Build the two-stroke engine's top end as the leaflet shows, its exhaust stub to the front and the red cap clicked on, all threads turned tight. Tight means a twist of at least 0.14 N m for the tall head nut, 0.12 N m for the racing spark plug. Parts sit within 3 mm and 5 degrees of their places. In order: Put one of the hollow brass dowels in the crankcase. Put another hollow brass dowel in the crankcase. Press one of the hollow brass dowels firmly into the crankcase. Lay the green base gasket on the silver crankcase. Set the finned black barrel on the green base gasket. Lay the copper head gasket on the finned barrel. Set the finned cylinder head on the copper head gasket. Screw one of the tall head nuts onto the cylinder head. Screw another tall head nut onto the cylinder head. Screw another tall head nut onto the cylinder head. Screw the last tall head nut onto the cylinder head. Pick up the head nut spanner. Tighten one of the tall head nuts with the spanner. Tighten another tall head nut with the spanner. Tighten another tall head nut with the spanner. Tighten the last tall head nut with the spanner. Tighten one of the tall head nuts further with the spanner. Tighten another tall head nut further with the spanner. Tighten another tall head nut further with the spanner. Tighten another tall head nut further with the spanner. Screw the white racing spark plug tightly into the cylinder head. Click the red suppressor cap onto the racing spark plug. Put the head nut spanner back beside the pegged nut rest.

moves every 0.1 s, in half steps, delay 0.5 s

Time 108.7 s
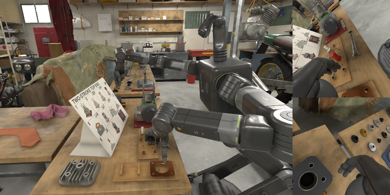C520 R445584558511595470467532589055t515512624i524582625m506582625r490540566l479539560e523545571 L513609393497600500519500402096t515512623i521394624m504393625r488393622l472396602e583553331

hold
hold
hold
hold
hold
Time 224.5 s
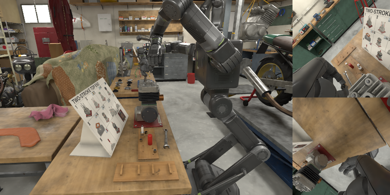C520 R495559582525500403498600500066t515506624i524587625m506588626r490540566l479539559e562522637 L507543492500600499514501599002t516464624i516441626m506455563r489457556l478458551e532470448

L504516498
hold
hold
hold
hold
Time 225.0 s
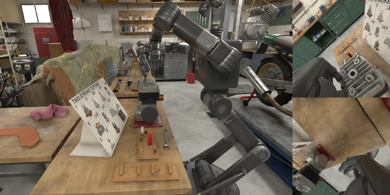C520 R495560582525500403498600500066t515506624i524587625m506588626r490540566l479539559e562522637 L509555506501600499504501600002t516464624i516441626m506455563r489457556l478458551e525481461

hold
L503498495
hold
hold
hold
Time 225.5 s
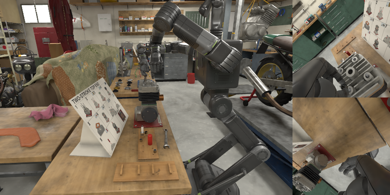C520 R495559582525500403498600500066t515506624i524587625m506588626r490540566l479539559e562522637 L509557506500600500504500600002t516464624i516441626m506455563r489457556l478458551e525481461

L504510498e507494512
L506522499e508494517
L507526500e506496519
L503518499501502503500e503500514
L501508498e502500508
Lt502489497i501511497e501500506
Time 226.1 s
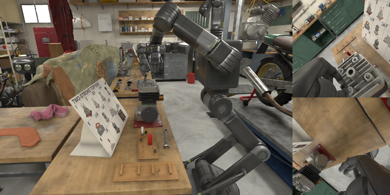C520 R495559582525500403498600500066t515506624i524587625m506588626r490540566l479539559e562522637 L509557506500600500504500600002t516464624i516441626m506455563r489457556l478458551e525481461

L502500497
hold
hold
L502500497499546497500t502484494i502513495e476526474
L502500497499592497500t502483494i502514495e465542449
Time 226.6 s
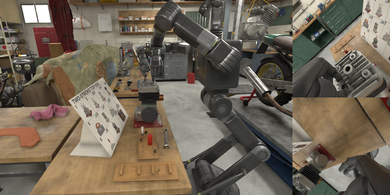C520 R495559582525500403498600500066t515506624i524587625m506588626r490540566l479539559e562522637 L510561506499600500505500600002t516465624i516442626m506455563r489457556l478458551e526480464

L502500497501622498500
L501500496502626501500t500485495
L501500498502628501500e494508421
L501500498500628500500
L501500498500628500500
L501500498500628500500
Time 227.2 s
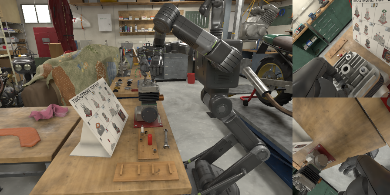C520 R495560582525500403498600500066t515506624i524587625m506588626r490540566l479539559e562522637 L510561506501600500530500595001t518464624i516442626m506455563r489457556l478458551e523483459

L503500499502626501500e515536372
L504500498502624501500
L504500498502616501500
L504500498500606500500t500485495i503516494e523542414
L503500499500598500500
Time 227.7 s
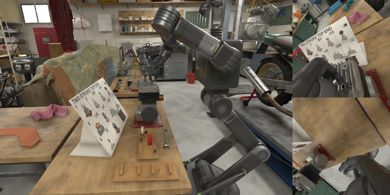C520 R495559582525500403498600500066t515506624i524587625m506588626r490540566l479539559e562522637 L510561506501600500597500523001t518464624i516442626m506455563r489457556l478458551e521486438

L503500499501590498500
L504500498501586498500
L504500498501588498500e485572483
L503500499500592500500e471608497
L504500498500596500500e463622516
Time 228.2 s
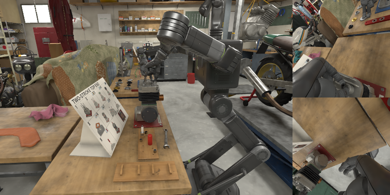C520 R495559582525500403498600500066t515506624i524587625m506588626r490540566l479539559e562522637 L509561506499600499574500433001t517463624i516441626m506455563r489457556l478458551e525496411

L504500498500606500500
L504500498498618499500
L504500498498626499500
L504500498500628500500e457520602
L504500498500628500500e464496606
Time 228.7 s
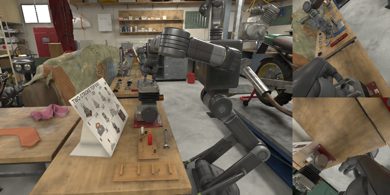C520 R495559582525500403498600500066t515506624i524587625m506588626r490540566l479539559e563522637 L509561506500600500511500401001t515464624i516442626m506455563r489457556l478458551e524510405

L505498496499628502500
L504498498497628501500e478468613
L504498498497628501500e490436607
L504498498498628503500e502400600
L503498495498626503500e515390591
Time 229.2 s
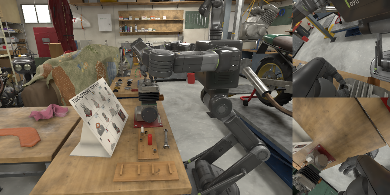C520 R495560582525500403498600500066t515506624i524587625m506588626r490540566l479539559e563522637 L509562506500600500427500432001t515464624i516442626m506455563r489457556l478458551e514525420

L503498495496590502500e516420565
L502498497497544501500
L501498496t499484494i502514495
L502498494499502502500
hold
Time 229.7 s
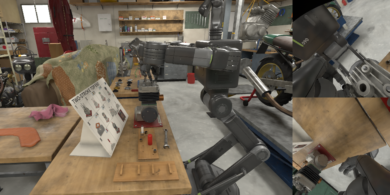C520 R495559582525500403498600500066t515506624i524587625m506588626r490540566l479539559e563522637 L510562506500600501404500529002t517465625i516442626m506455563r489457556l478458551e510515444

L502498497t500490497i501508497
Lt501498500i500501500
Lt501500500i500499500
Lt501501500i500498500
Lt501501500i500498500
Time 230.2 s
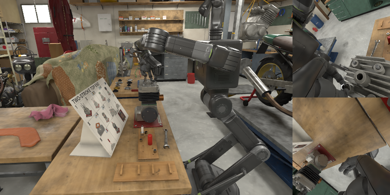C520 R495560582525500403498600500066t515506624i524587625m506588626r490540566l479539559e563522637 L510562506501600501423500564002t516465625i516443626m506455563r489457556l478458551e512505452

Lt501502500i500497500
Lt499504500i499495500m500501503r500502502l500501502
Lt499503499r500501504l501502503
Lt498501500i499498500m500501507r501503504l501502505
Lt499500500m500500505r500501505l500500504
Lt499499500m500500504r500500504l500500502
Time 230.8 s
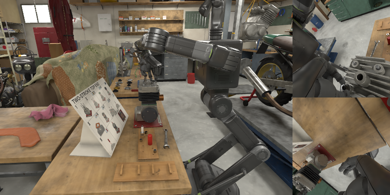C520 R495559582525500403498600500066t515506624i524587625m506588626r490540566l479539559e563522637 L510562506500600500423500564006t517468625i516441626m506455563r489457556l478458551e512505452

Lm500500502r500500504l500500502
Lm500500502r500500502
Lm500500502r500500502l501500502e496514502
Lm500500502r500500502e493528500
L502498497500490500500m500500502e491536496
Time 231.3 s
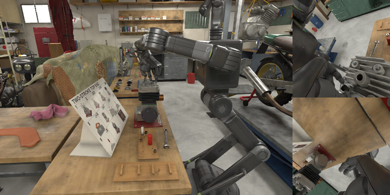C520 R495559582525500403498600500066t515506624i524587625m506588626r490540566l479539559e562522637 L510562506500600500423500564010t515471625i515436626m506456569r490460561l478460556e512505452

L502500497500450500500l500501501e495524475
L502498497502408501500m500500501
L502498497502380501500e502504423
L502498497502374501500e511498410
L502498497500372500500
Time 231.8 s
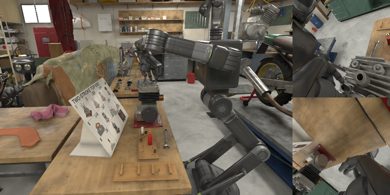C520 R495559582525500403498600500066t515506624i524587625m506588626r490540566l479539559e562522637 L510562506500600500423500564010t515470625i515436626m506456573r490460565l479460559e512507452

L502498497501374498500e526488394
L501496498503374499500
L501498498502374501500e546464398
L503496499502372501500
L504496498502376501500e558426433
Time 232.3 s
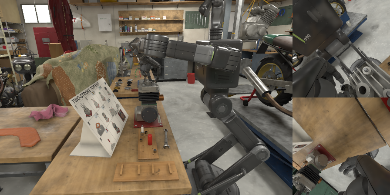C520 R495559582525500403498600500066t515506624i524587625m506588626r490540566l479539559e562522637 L510562506499600500400499500009t515470625i515436626m506456574r490460566l478461560e512510439

L504498498503388502500
L503498499503400502500e559390492
L503498499502418501500
L503496499500442500500
L502496497500464500500
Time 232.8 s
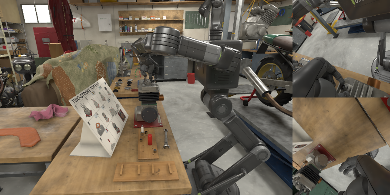C520 R495559582525500403498600500066t515506624i524587625m506588626r490540566l479539559e563522637 L509562506500600499449499414009t515470625i515436626m506456574r490460566l478461560e520504415

L501498496502476501500e526450530
L501498496502480501500
L501498498500480500500
L503498499500480500500
L503498499500478500500
